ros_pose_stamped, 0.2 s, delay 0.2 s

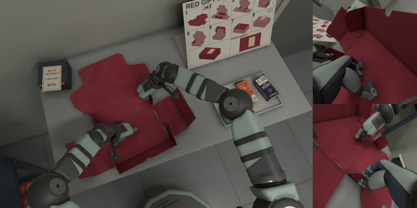R 614 -112 52, 10 -20 -97, 9 98 -19, 0, tips 12 32 104, 17 42 104, 3 44 105, -11 45 102. L 505 49 4, -3 16 -99, -19 97 17, 27, tips 13 -12 91, 13 -66 91, 5 -37 63, -9 -34 55. Base. Camera 239 54 1038, 31 -17 -93, -44 -90 2
right_pose: {position: {x: 0.6143, y: -0.1121, z: 0.0516}, orientation: {x: 0.042, y: 0.993, z: -0.099, w: 0.055}}
right_gripper: {position: 0.0000}
right_thumb: {thumb_x: 0.0120, thumb_y: 0.0319, thumb_z: 0.1040}
right_index: {index_x: 0.0173, index_y: 0.0424, index_z: 0.1037}
right_middle: {middle_x: 0.0032, middle_y: 0.0440, middle_z: 0.1053}
right_ring: {ring_x: -0.0111, ring_y: 0.0448, ring_z: 0.1020}
left_pose: {position: {x: 0.5048, y: 0.0486, z: 0.0042}, orientation: {x: 0.095, y: -0.992, z: -0.083, w: 0.008}}
left_gripper: {position: 0.0268}
left_thumb: {thumb_x: 0.0131, thumb_y: -0.0121, thumb_z: 0.0908}
left_index: {index_x: 0.0132, index_y: -0.0663, index_z: 0.0907}
left_middle: {middle_x: 0.0053, middle_y: -0.0367, middle_z: 0.0625}
left_ring: {ring_x: -0.0086, ring_y: -0.0340, ring_z: 0.0553}
base: {forward: 0.0000, left: 0.0000, turn_left: 0.000}

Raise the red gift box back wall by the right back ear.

right_pose: {position: {x: 0.5799, y: -0.1133, z: 0.0609}, orientation: {x: 0.033, y: 0.990, z: -0.099, w: 0.093}}
right_thumb: {thumb_x: 0.0145, thumb_y: 0.0490, thumb_z: 0.0964}
right_index: {index_x: 0.0173, index_y: 0.0364, index_z: 0.1017}
right_middle: {middle_x: 0.0043, middle_y: 0.0350, middle_z: 0.1013}
right_ring: {ring_x: -0.0105, ring_y: 0.0413, ring_z: 0.1004}
left_pose: {position: {x: 0.5026, y: 0.0551, z: -0.0091}, orientation: {x: 0.097, y: -0.990, z: -0.101, w: 0.013}}
left_gripper: {position: 0.0322}
left_thumb: {thumb_x: 0.0131, thumb_y: -0.0113, thumb_z: 0.0908}
left_index: {index_x: 0.0112, index_y: -0.0772, index_z: 0.0957}
left_middle: {middle_x: 0.0053, middle_y: -0.0367, middle_z: 0.0629}
left_ring: {ring_x: -0.0086, ring_y: -0.0340, ring_z: 0.0554}
